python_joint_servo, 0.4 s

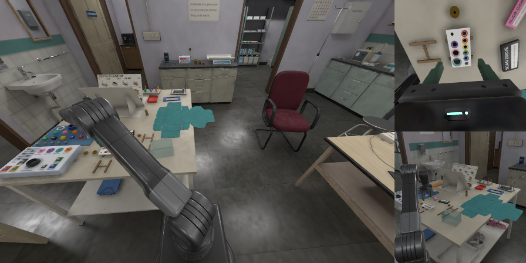R joints -53 63 37 0 80 -37, 542 523 107, 0 0 -100, 100 -1 0, 79. Torso joints 443. Base. Head -4 40. Camera -84 -3 674, 76 -5 -64, -7 -100 0
arm.servo_j([-0.917, 1.097, 0.648, 0.000, 1.396, -0.642])
arm.gripper.move(0.079)
torso.move(0.443)
base.move(0.000, 0.000, 0.000)
head.move(-0.070, 0.700)

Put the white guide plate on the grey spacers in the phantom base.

arm.servo_j([-0.923, 1.139, 0.616, 0.001, 1.389, -0.651])
head.move(-0.068, 0.699)
